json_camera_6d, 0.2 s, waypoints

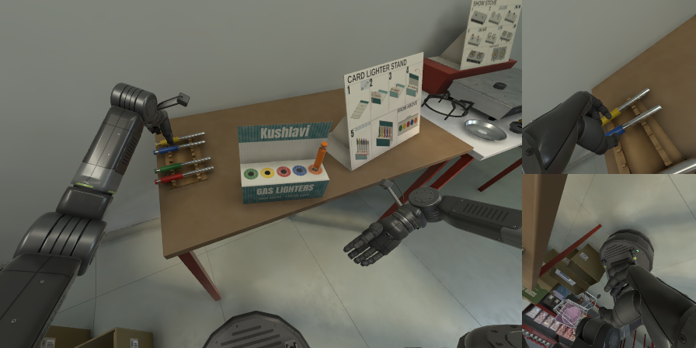R 245 195 520, -87 30 -40, -13 65 75, 29, tips 15 25 125, 21 69 126, 4 69 125, -13 69 121, -27 72 109. L -302 -120 659, 2 62 79, 37 73 -58, 18, tips 15 -24 124, 15 -70 126, 6 -43 74, -10 -40 66, -22 -39 59. Base. Camera 490, 3 -66 -75
{"right": {"position": [0.245, 0.195, 0.520], "rotation": [-0.485, -0.703, 0.520, -0.127, 0.645, 0.753], "gripper": 0.029, "thumb": [0.015, 0.025, 0.125], "index": [0.021, 0.069, 0.126], "middle": [0.004, 0.069, 0.125], "ring": [-0.013, 0.069, 0.121], "little": [-0.027, 0.072, 0.109]}, "left": {"position": [-0.302, -0.120, 0.659], "rotation": [0.930, -0.301, 0.210, 0.366, 0.728, -0.580], "gripper": 0.018, "thumb": [0.015, -0.024, 0.124], "index": [0.015, -0.070, 0.126], "middle": [0.006, -0.043, 0.074], "ring": [-0.010, -0.040, 0.066], "little": [-0.022, -0.039, 0.059]}, "base": [0.000, 0.000, 0.000]}

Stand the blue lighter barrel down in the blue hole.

{"right": {"position": [0.244, 0.195, 0.520], "rotation": [-0.484, -0.704, 0.520, -0.129, 0.645, 0.754], "gripper": 0.030, "thumb": [0.015, 0.024, 0.125], "index": [0.021, 0.070, 0.126], "middle": [0.004, 0.069, 0.126], "ring": [-0.013, 0.069, 0.121], "little": [-0.027, 0.072, 0.109]}, "left": {"position": [-0.304, -0.107, 0.674], "rotation": [0.930, -0.305, 0.205, 0.366, 0.725, -0.583], "gripper": 0.018, "thumb": [0.016, -0.024, 0.124], "index": [0.015, -0.069, 0.126], "middle": [0.006, -0.043, 0.074], "ring": [-0.010, -0.040, 0.066], "little": [-0.021, -0.039, 0.059]}, "base": [0.000, 0.000, 0.000]}
